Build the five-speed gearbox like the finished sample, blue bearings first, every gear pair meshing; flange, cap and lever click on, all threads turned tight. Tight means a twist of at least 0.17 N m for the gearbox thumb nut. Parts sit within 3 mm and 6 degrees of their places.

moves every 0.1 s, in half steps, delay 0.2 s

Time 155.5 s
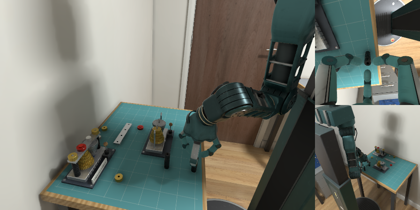C528 R528602352500600500562500422031t500476636i520512637m480512636e592558375

R500508500
R500504500
hold
hold
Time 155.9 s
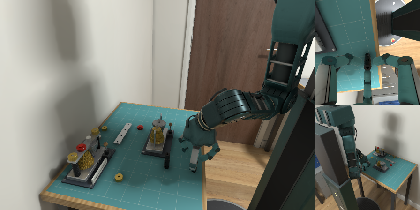C528 R528605352500600500562500422031t500476636i520512637m479512636e592558376

Rt500504500i497498500m502499500
Rt500506500i495497500m504498500
Rm504497500
Rt500504500i495497500m504497500
Rt500503500i495497500m504497500
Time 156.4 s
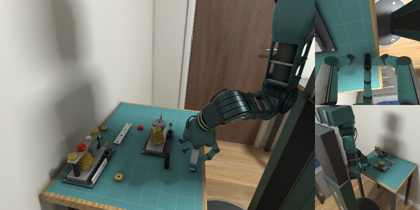C528 R528605352500600500562500422024t500481636i517510637m481511637e592558376

Rt500503500i495497500m504497500
Rt500504500i495497499m504497500
Rt500499500i499500499m502499500
Rt500502498i495497496m504498497
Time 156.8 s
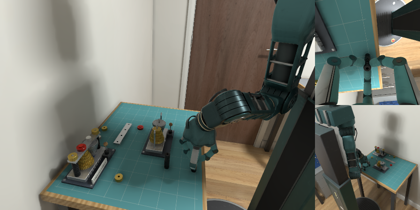C528 R528605352500600500562500422015t500484637i512507637m486508637e592558376

Rt500505496i491495493m509495493
Rt500509494i488493490m512493490
Ri489493492m511494492
Rt500507495
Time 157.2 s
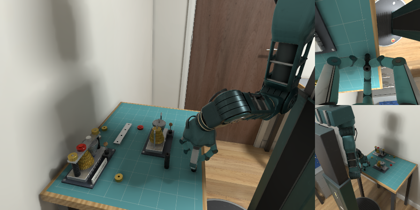C528 R528605352500600500562500422012t500485636i511506636m487507636e592558376

Rt500504497i492495494m507496495
hold
R500496500
R499480503499506498500i492495495
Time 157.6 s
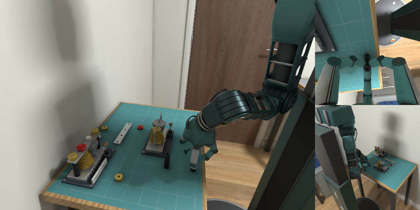C528 R528605352500600500562500422012t500486635i511506636m487507636e592558376

R496460506499514498500
R489446522500524500500
R479440539500530500500
R468446559502530499500i492495494
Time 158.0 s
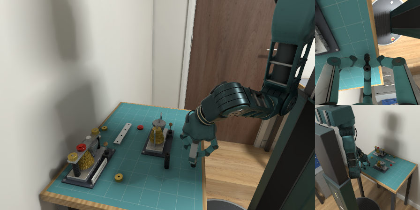C528 R528601353500600500559499419012t500485635i511506636m487507636e591558374

R460456575502528499500t500506497i491494493m509495494
R455462581502522499500t500507496i490494492m510494493
R454464584502518499500i489493491m510494492
R454464584502516499500
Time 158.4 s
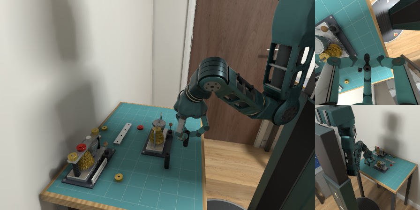C528 R520589366500600499538499407012t500485635i511506636m487507636e585560365

R455464585503514501500
R454464584503514501500
R454464584500514500500
R454468584500514500500
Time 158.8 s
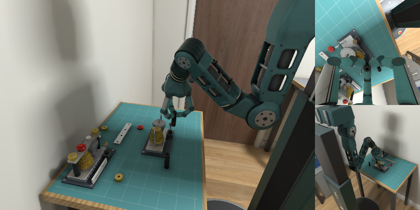C528 R511581384500600499527499404012t500485635i511506636m487507636e570562360

R458478578502512499500
R472502553503510501500
R487524525503506501500
R496524506
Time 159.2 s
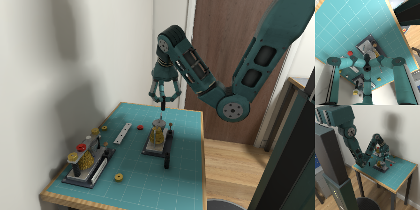C528 R502575401501600499517499402012t500485635i511506636m487507636e553560366

hold
hold
R500500500500502500500
hold
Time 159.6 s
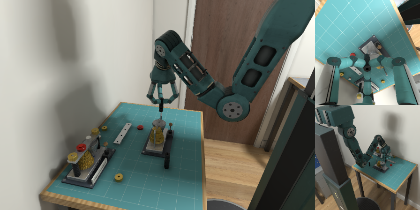C528 R501579403500600500516500401012t500485635i511506636m487507636e553560367

hold
R502500499498500501500
R502500499496500500500
R502504499
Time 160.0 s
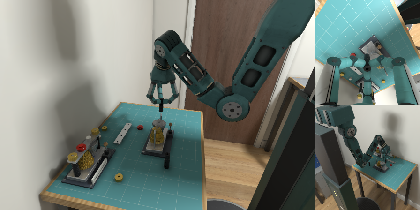C528 R501579403500600500515500401012t500485635i511506636m487507636e553560367

R500508500
R500510500
R500510500
R500510500
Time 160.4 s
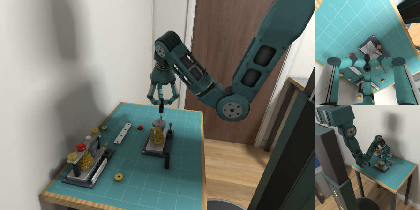C528 R501580403501600498515498401012t500485635i511506636m487507636e553560367

R500514500500502500500
R500530500500514500500
R500546500500528500500
R500556500500534500500
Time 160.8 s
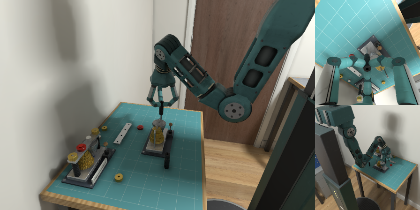C528 R501583403501600498513498401012t500485635i511506636m487507636e555560366

R500560500500532500500
R500556500500520500500
R500548500
R502528499
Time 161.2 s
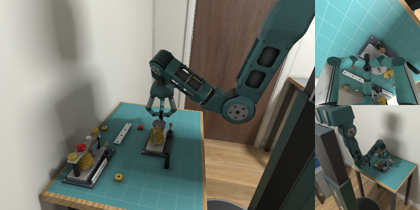C528 R501595403500600497490497401012t500485635i511506636m487507636e557561365

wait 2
Rt500505497i492494493m508495494
R498498501t500502499i497498498m503498498
R498496501t500499500i501500500m499500500
R500492500t500498500
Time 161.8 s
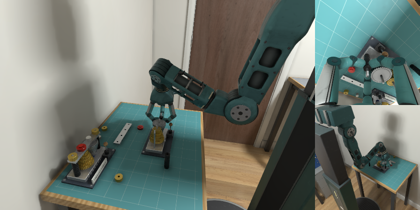C528 R501600403500600497489497401012t500485635i511506636m487507636e558561365

R500472500500498500500t500498500i501501500m498501500
R500450496500494500500t500498500i502501500m498501500
R502432480500482500500t500495500i506504500m495503500
R504428457500470500500t500494500i508505500m494503500
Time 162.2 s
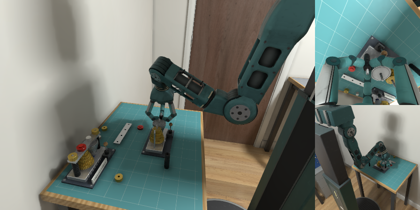C528 R501598403500600497490497401015t500483636i513507637m486508636e558561365

R506452430501464502500t500495500
R510484409501462502500
R511504400502462499500t500499501i501501500
R511512400500462500500
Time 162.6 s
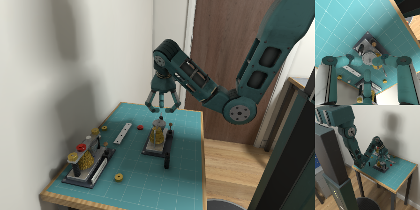C528 R501584394500600498508498400029t500477636i519511637m481511636e558561364

R509518401500462500500
R508526404500462500500
R508538408500462500500
R509548416498464501500
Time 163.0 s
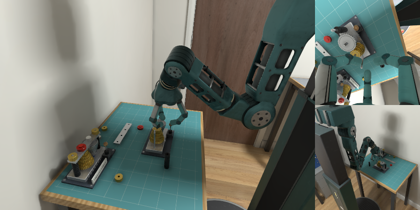C528 R504586373500600500536500407031t500476637i521512637m480512636e567562360

R506552441497470499500
R502550469497480499500
R501532487498490501500
hold
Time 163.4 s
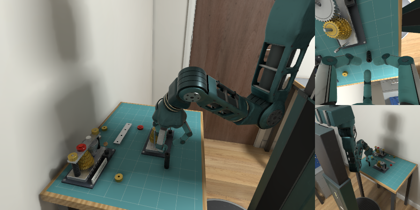C528 R506595356500600501559500419031t500476637i521512637m480512636e574562362

R500502500
hold
R500502500
R498512501
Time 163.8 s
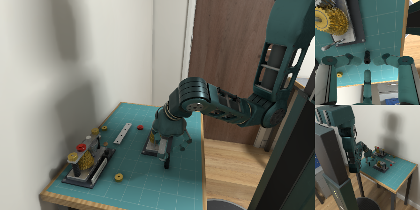C528 R506599355500600500562500422031t500476637i521512637m480512636e576562362

R499522503
R501524502
R500522500
R499516498
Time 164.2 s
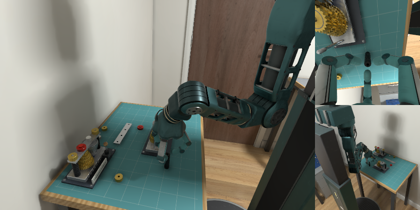C528 R505602355500600500562500422031t500476637i521512637m480512636e576562363

R500510500
hold
hold
hold
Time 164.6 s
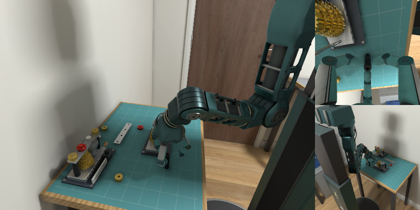C528 R505605355500600500562500422031t500476637i521512637m480512636e577562363

Rt500506500i495497500m504498501
hold
Rm504498500
Rt500504500i495497500m505497500
Rt500503500i495497500m505497500
Rt500504500m505497500
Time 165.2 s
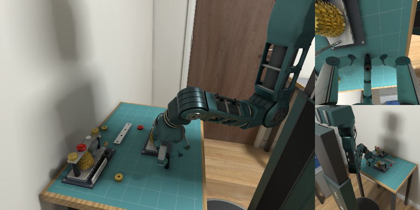C528 R505605355500600500562500422023t500481637i517510637m482510637e577562363

Rt500504500i495497500m505497500
Rt500501499i498499498m503499498
Rt500503496i493496494m507496494
Rt500507493i489494490m511494490
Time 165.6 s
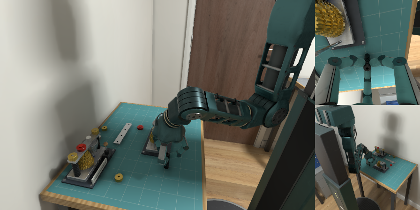C528 R505605355500600500562500422013t500485637i513507637m487508638e577562363

Rt500508494i488493491m512493491
hold
hold
R499480503
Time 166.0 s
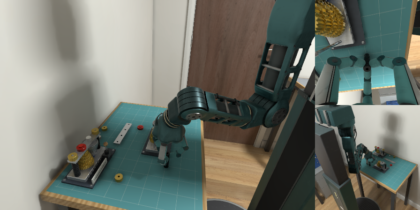C528 R505605355500600500562500422012t500486635i512507636m488507636e577562363

R495458509
R486440523
R477428538
R470422547
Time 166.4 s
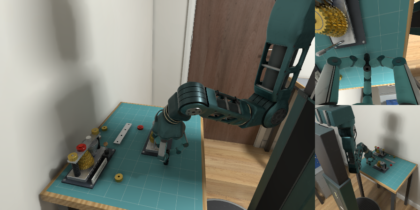C528 R505601356500600500562500422012t500486635i512507636m488507636e576562362

R469422550
R470422549
R471432546
R480470534
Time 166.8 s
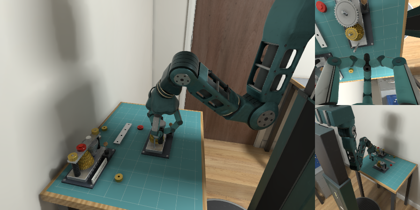C528 R499585365500600499562500422012t500486635i512507636m488507636e566562360

R487508521
R495516509
hold
hold
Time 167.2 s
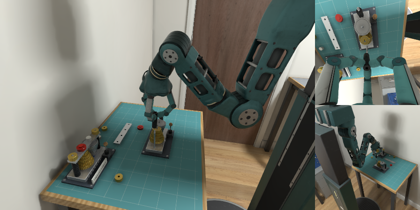C528 R495578373500600500562500422011t500485636i511506636m488507636e558561360

hold
R499502498497500499500
R501502497497500497500
R502500499497500497500
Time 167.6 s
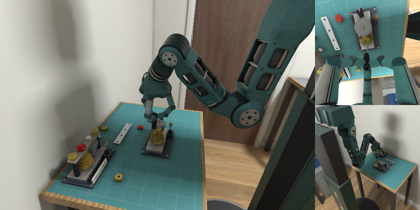C528 R495579373500600500562500422011t500485636i511506636m488507636e558561360

R502500499495500498500
R500502500
R500506500i490493492m510493492
R500510500
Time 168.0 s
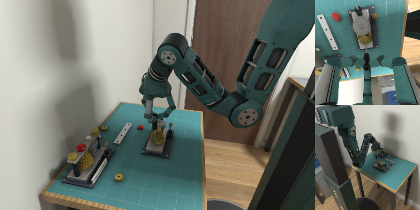C528 R495579372502600496562496422011t500485636i511506636m488507636e557561360

R500512500
R500512500i490493492m510493492
R500514500i490493492m510493492
R500528500i490493492m510493492
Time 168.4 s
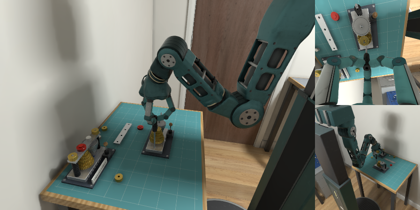C528 R495581372502600496562496422011t500485636i511506636m488507636e558561360

R500546500i490493492m510493492
R500556500i490493492m510493492
R500560500500500500500i490493492m510493491
R500556500i490492492m510493491
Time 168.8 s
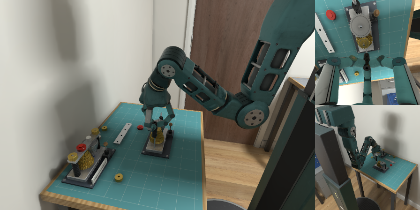C528 R495589372502600496562496422011t500485636i511506636m488507636e562562360

R500548500i490492492m510492492
R500528500i490492492m510492492
Ri490492492m510492492
Ri491492492m510492491
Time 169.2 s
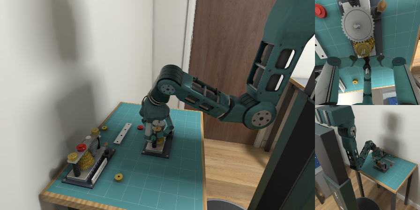C528 R495600372503600496562495422011t500485636i511506636m488507636e567562360

Ri491492492m510492491
Rt500506496i493494494m508494494
Rt500502499i497498498m503498498
R500498500t500499500i501500500m499500500
R500496500t500499500i501501500m499501500
R498494501t500498500i502501500m498501500
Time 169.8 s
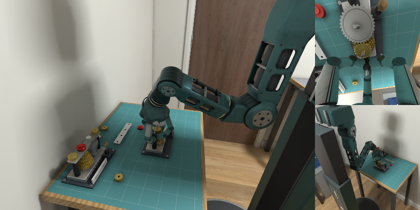C528 R495600372502600496562496422012t500485636i511506636m488507636e568562360

R493478505500504500500t500498500i502501500m498501500
R484458513500508500500t500494500i506504500m494503500
R459450532503514501500t500489500i511507499m489506499
R434458549503518501500t500486501i516509499m486508500
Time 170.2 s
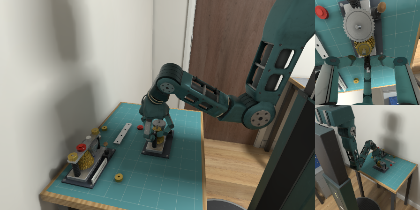C528 R494597373502600496561496421018t500482636i514508637m486508637e566562360

R422494558502520499500t500490501i513508499m490506500
R420530559502520499500t500495500i506503500
R422550558503520501500
R426554556503520503500i498499501
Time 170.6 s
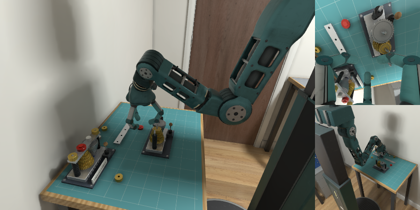C528 R481592383502600497550497413049t500468637i530517636m473516636e551560362

R428558556503520503500
R431558552503518503500
R451554538503514503500
R473548520503510503500
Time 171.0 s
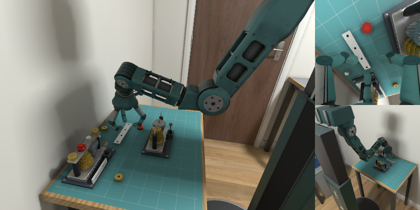C528 R465603396501600498537498407049t500467637i529516637m472516636e537555367

R492530506
hold
hold
R502500499500500500500
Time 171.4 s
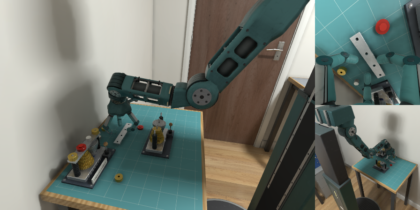C528 R459611400500600500531500405049t500467637i528516637m472516636e529551369

R500502500
R500510500
R500516500
R502518499
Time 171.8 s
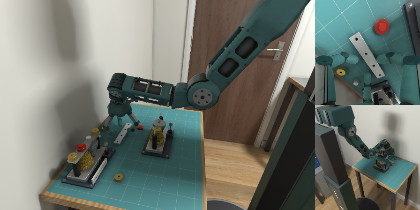C528 R459612399500600500531500405049t500467637i528516637m472516636e530551369

R500516500
R500514500
R500510500
hold
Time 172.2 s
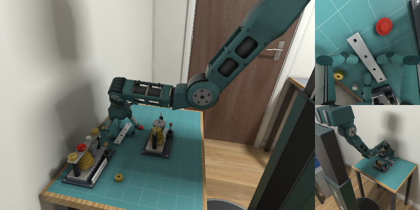C528 R460615399500600500531500405049t500467637i528516637m472516636e529551369

hold
Rt500503500i497498500m502499500
Rt500505500i496497500m504498500
hold
Rt500503500i496498500m504498500
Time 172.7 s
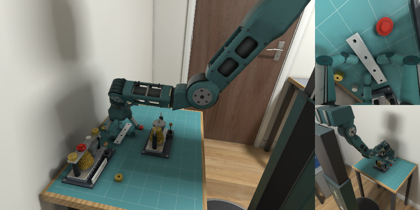C528 R460616399500600500531500405048t500468637i528516636m472516636e529551369

Rt500505500i496498500m504498500
Ri496498500m504498500
Rt500499500i501500500m504498500
Rm504497500
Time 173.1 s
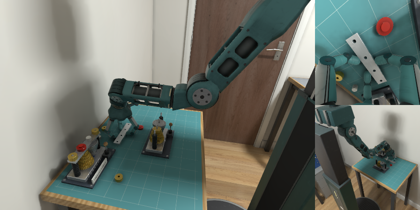C528 R460616399500600500531500405038t500473636i524514636m476514636e529551369

Rm505497500
hold
Rm505497500
Rt500503499i497498499m503499498
